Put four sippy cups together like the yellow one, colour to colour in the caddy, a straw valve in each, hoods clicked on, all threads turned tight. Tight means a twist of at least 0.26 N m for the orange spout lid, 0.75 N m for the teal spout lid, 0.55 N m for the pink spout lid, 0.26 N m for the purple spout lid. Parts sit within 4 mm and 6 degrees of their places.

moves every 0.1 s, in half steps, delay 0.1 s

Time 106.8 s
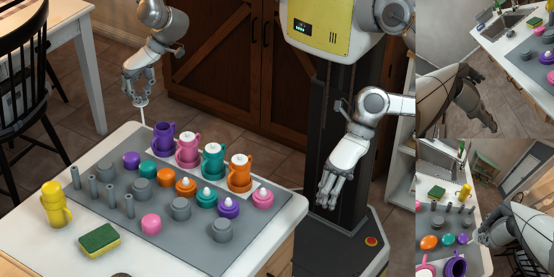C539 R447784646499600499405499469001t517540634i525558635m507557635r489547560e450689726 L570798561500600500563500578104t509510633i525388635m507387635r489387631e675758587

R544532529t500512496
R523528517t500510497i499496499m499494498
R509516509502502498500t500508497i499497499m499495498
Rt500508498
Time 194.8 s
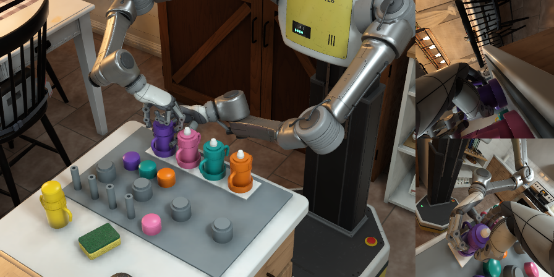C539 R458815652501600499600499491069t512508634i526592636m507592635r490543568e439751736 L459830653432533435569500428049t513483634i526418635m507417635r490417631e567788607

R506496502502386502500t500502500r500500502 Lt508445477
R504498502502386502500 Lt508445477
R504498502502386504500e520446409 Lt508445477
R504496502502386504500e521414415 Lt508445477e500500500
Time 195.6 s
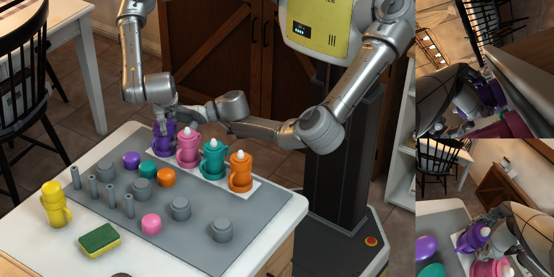C539 R459815652501600500495500600066t512510634i525592636m507592636r489543571e446733702 L459830653432533435569500428049t513483634i526418635m507417635r490417631e567788607

R498496504500386504500 Lt508445477
R500498502500384504500e502454508 Lt508445477
R500496500500386502500 Lt508445477
R500496500500386502500 Lt508445477
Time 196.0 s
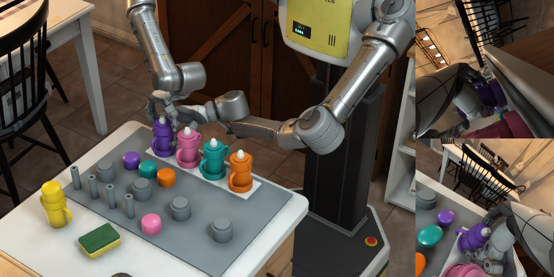C539 R458815653500600500421500562066t512510634i525592636m507592636r489543571e447723702 L459830653432533435569500428049t513483634i526418635m507417635r490417631e566788607

R500498500500388500500 Lt508445477
R500496500500388500500 Lt508445477
R500496500498402500500 Lt508445477
R502496500498422500500 Lt508445477
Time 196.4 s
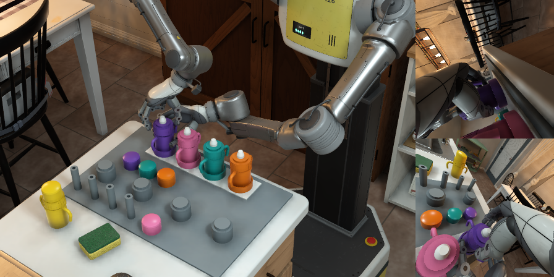C539 R458815653500600501401501483066t512510634i525592636m507592636r489543571e444715713 L459830653432533435569500428049t513483634i526418635m507417635r490417631e566788607

R502498500498448500500 Lt508445477
R502498500498470500500 Lt508445477
R502498500498486500500 Lt508445477
Lt508445476i496533489
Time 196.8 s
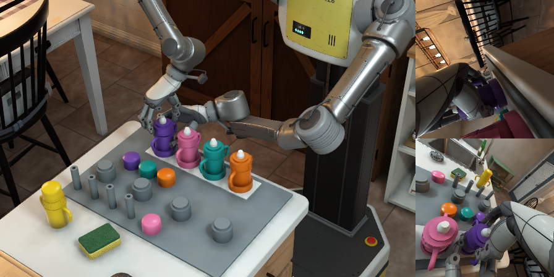C539 R458815653500600500413500450066t512510634i525592636m507592636r489543571e442713724 L459830653432533435569500428049t513483634i526418635m507417635r490417631e567788607

Lt508445476
R504498500 Lt508445477r500508499
Rm500499500 Lt508445477
R504498500500502500500t501503500i500496500m500495500 Lt508445477
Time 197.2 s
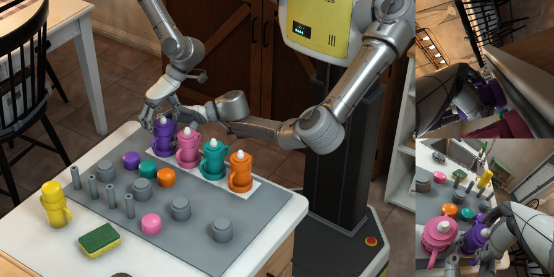C539 R458815653500600500414500450066t512510634i525592636m507592636r489543571e442713725 L459830653432533435569500428050t513483634i523418635m507417635r489417631e567788607

R506498500500504500500t501507500i500492500m500492500 Lt508445477
R508500498500506500500t502510500i500490500m500490500 Lt508445477
R506500498500506500500t502511500i500489500m500489500 Lt508445477
R504498500500508500500t500503499i500498499m500497499 Lt508445477
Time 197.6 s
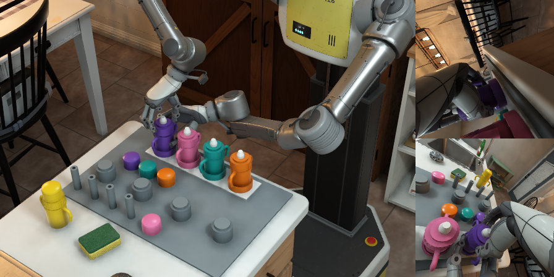C539 R458815652500600500412500453053t513515634i526584636m507585636r489543571e442713724 L459830653432533435569500428050t513483634i523418635m507417635r489417632e567788607

R504500500500514500500t502526495i499488498m499488496r500501498 Lt508445477
R504500500502532500500t505546485i498479495m499479492r500500497 Lt508445477
R504498500502552500500t506554479i497473493m499474490r500500497 Lt508445477
R504498500500576500500t506553479r500500497 Lt508445477
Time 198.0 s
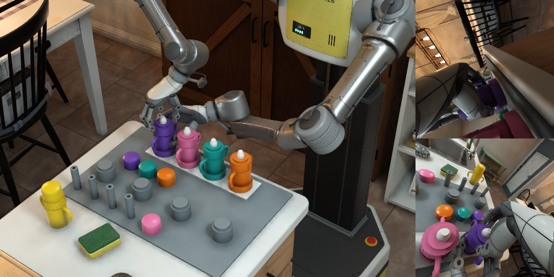C539 R458815652500600500405500469050t513518634i526583635m507583635r489544569e443714720 L459830653432533435569500428050t513483634i523418635m506417635r489417632e567788607

R504498500500596502500t506554478i497470492m499471490r500500497 Lt508445477
R502500500502608502500t506554477m499471489r500500497 Lt508445477
R502500500502612500500t506554477r500500497e514540441 Lt508445477
R502500500500612500500t506554477r500501497 Lt508445477r500508498
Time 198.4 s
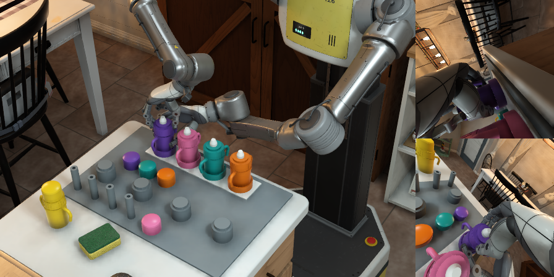C539 R458815652500600500408500539049t513518634i526583635m506583635r489544565e445721707 L459830653432533435569500428050t513483634i523418635m506417635r489417632e567788607

R502500502500610502500t506554477r500501497 Lt508445477
R502500502502612500500t506554477e510524471 Lt507445477
R502500502500612500500t506554477r500501498 Lt507445477
R502500502500610500500t506554477 Lt507445477
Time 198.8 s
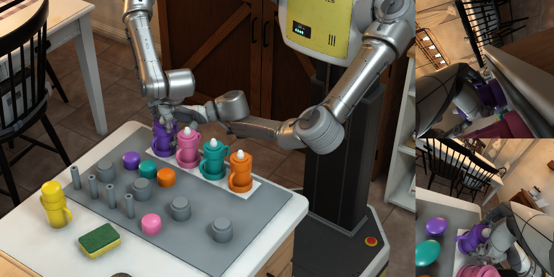C539 R458815652500600500466500594049t513518634i526583635m506583635r489545562e447727700 L459830653432533435569500428050t513483634i523418635m506417635r489417631e566788607

R502500504500610500500t506554477r499501499 Lt507445477
R502500504500612500500t506554477r499501499 Lt507445477
R502502502500610498500t506554477e482530539 Lt507445477
R502502502500596498500t506554477 Lt507445477i499533490
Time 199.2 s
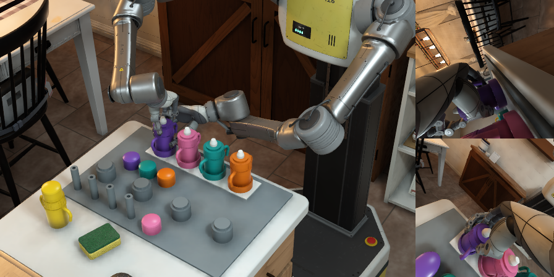C539 R458815652499600500546501589049t513518634i526583635m506583635r489546560e445735704 L459830654432533435569500428050t513483634i523418635m506417635r489417631e566788607

R504502502500580498500t506554477 Lt507445477
R504504502500562498500t506554477 Lt507445477
R504504502500548498500t506554477e490524531 Lt507445477
R504504502500540498500t506554477 Lt507445477r500508499
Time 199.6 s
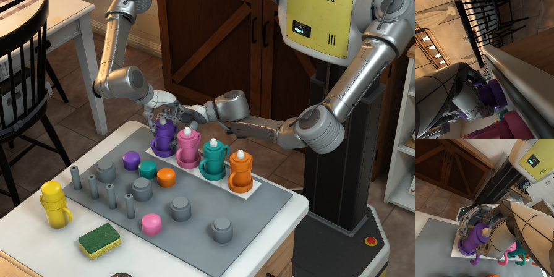C539 R458815652499600500585501552049t513518634i526583635m506583635r488546560e441738714 L459830654432533435569500428050t513483634i524418635m507417635r489417631e567787607

R504504502500538498500t505554477 Lt507445477
R504504502500538498500t505554477 Lt507445477
R504504502500540498500t505554477 Lt507445477
R504504502500540498500t505554477 Lt507445477
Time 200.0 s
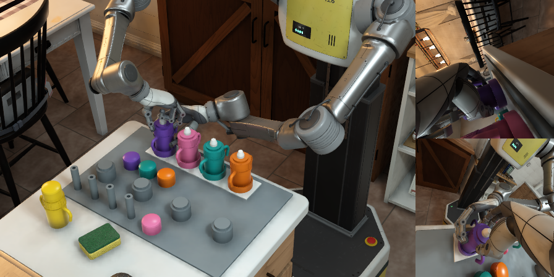C539 R458816652499600500597501526049t513518634i526583635m506582635r488546560e440739721 L459830653432533435569500428049t513483634i524418635m507417635r489417632e567788607

R504504502500538498500t505554477 Lt507445477
R504504502500538498500t505554477m500472490 Lt507445477
R504504502500540498500t505554477 Lt507445477
R504504502500540498500t505555478 Lt507445477
